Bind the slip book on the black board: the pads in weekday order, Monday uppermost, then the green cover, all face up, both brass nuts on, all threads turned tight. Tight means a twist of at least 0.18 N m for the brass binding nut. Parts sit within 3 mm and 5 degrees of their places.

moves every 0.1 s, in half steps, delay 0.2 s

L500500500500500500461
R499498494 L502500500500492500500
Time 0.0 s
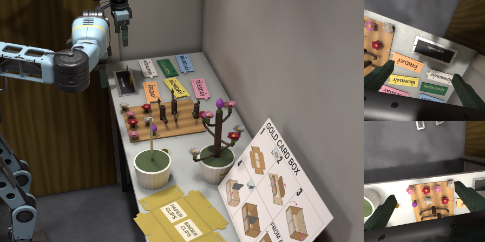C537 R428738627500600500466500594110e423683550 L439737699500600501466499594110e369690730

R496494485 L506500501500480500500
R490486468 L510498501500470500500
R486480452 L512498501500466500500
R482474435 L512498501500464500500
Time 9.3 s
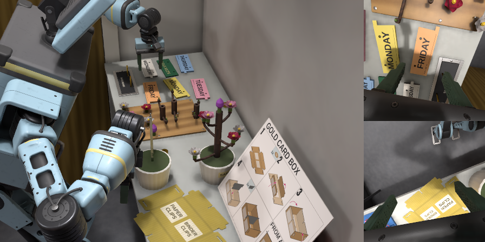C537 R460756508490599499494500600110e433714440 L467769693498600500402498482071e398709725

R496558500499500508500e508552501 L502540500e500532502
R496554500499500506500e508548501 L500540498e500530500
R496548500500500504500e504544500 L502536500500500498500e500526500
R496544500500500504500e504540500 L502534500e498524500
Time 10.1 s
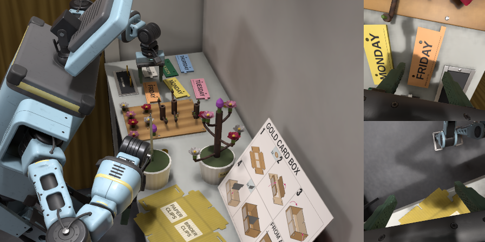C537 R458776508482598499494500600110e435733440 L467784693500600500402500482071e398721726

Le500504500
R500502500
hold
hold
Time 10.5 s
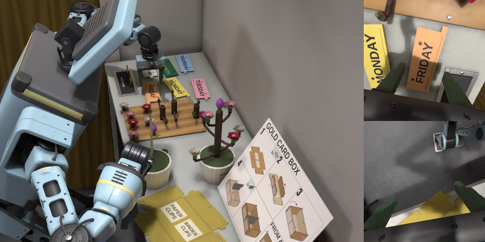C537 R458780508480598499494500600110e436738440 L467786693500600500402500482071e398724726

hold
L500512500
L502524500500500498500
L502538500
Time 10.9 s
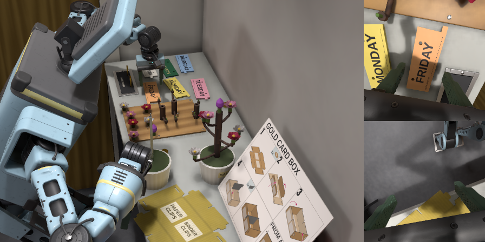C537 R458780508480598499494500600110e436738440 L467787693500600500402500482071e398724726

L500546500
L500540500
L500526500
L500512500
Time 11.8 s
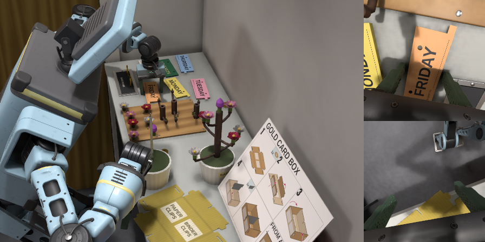C537 R458780508480598499494500600110e436738440 L467797693500600500402500482071e399727726

hold
L502496500
L502484500500500500494
L500460500
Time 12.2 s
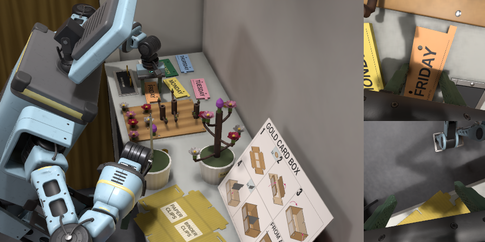C537 R458780508480598499494500600110e436738440 L467797693500600499402500482057e399727726

L498434500
L490422513500496500500e482448496
L477426535500494500500e461412489
L467446554500494500500
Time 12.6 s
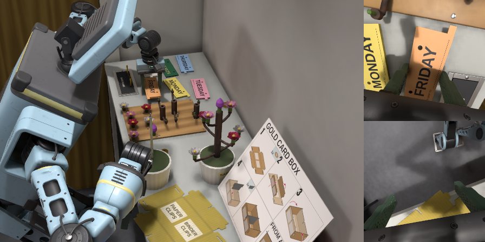C537 R458780508480598499494500600110e436738440 L467789693500600499402500482057e398723726

L458474565500494500500
L460494562500494500500
L472500545
L485502524
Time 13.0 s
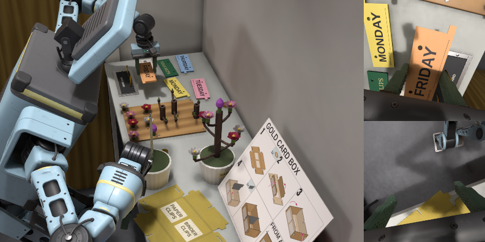C537 R458780508480598499494500600110e436738440 L461778703500600500402500478057e388704722

L495500509
L500500502
hold
hold
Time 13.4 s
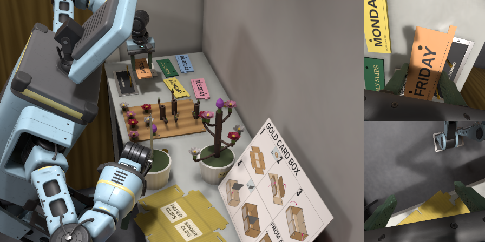C537 R458780508480598499494500600110e436738440 L457778710500600500403500476057e384699720

L490500501
L477500503
L457500507
L438500508
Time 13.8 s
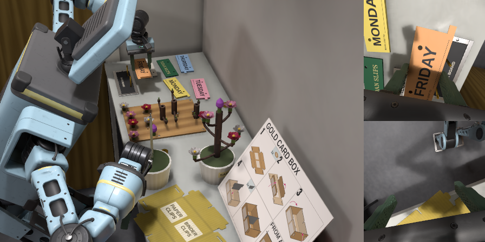C537 R458780508480598499494500600110e436738440 L456778710500600500403500476057e383698719

L430506509
L434514510
L453518506
L475516503
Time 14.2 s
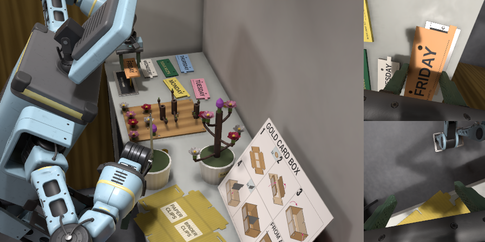C537 R458780508480598499494500600110e436738440 L443779712501600500403501476057e374691714

L490510503
hold
hold
hold
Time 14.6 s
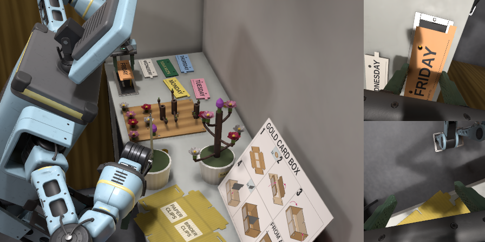C537 R458780508480598499494500600110e436738440 L438782713500600499403500477057e370688711

L502502500
L502506498
L502508498
L500510500
L500510500
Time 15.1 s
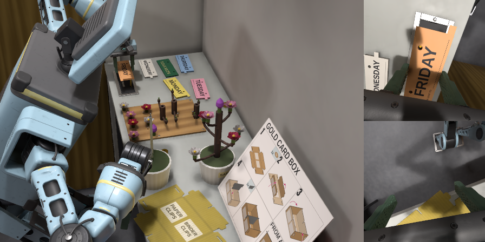C537 R458780508480598499494500600110e436738440 L438783713500600499403500476057e371688712

L500510500
L500510500
L500512500
L500512500502500500500
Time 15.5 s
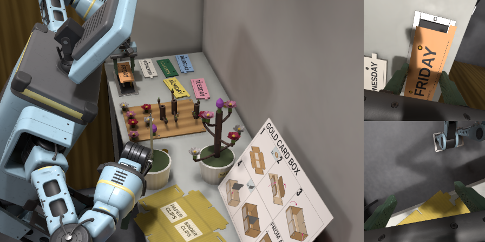C537 R458780508480598499494500600110e436738440 L438785713500600499403500477057e372689712

L500510500
L500510500
L500510500
L500510500
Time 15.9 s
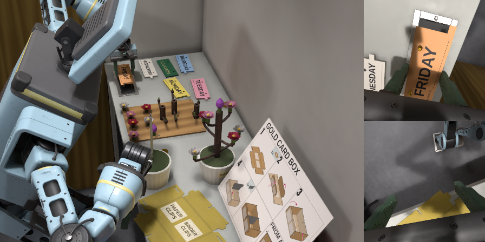C537 R458780508480598499494500600110e436738440 L438788713500600500403500477057e373690713

L500510500
L500510500
L500510500
L500512500
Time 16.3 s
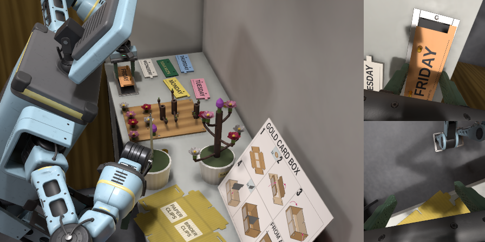C537 R458780508480598499494500600110e436738440 L438790713500600500403500477057e374691714

L500512500
L500510500
L500510500
L500510500
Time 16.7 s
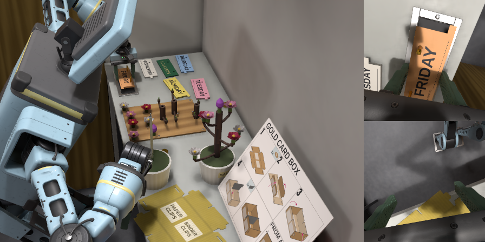C537 R458780508480598499494500600110e436738440 L438792713500600500403500477057e375692715

L500510502
L500510502
L500510500
L502510500
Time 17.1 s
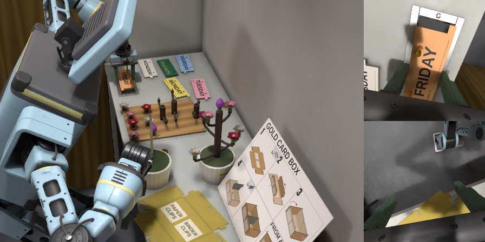C537 R458780508480598499494500600110e436738440 L438794713500600500403500477057e376693715

L502510500
L500508500
L500500500
hold
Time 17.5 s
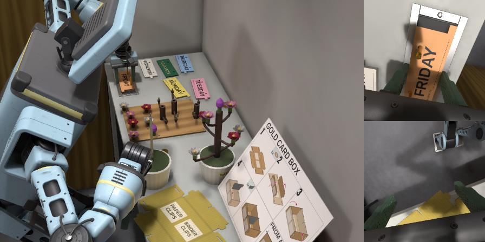C537 R458780508480598499494500600110e436738440 L438796713500600500403500476057e377694716

hold
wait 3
L500500500500500500517
hold
hold
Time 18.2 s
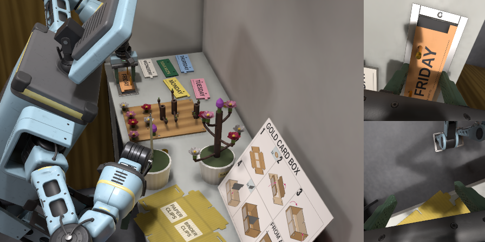C537 R458780508480598499494500600110e436738440 L438796713500600500403500477057e377694716

hold
L500498500
L500488498
L500472498
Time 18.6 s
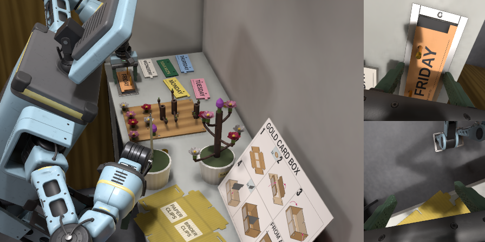C537 R458780508480598499494500600110e436738440 L438796713500600500403500477074e377694716

L500444500
L503422504
L528428518500502500500
L556450535
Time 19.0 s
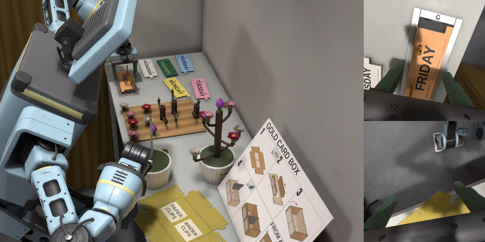C537 R458780508480598499494500600110e436738440 L438790713500600500403500476074e374691714

L578478550
L590494558498502500500
L592500558500504500500e565578544
L592498558
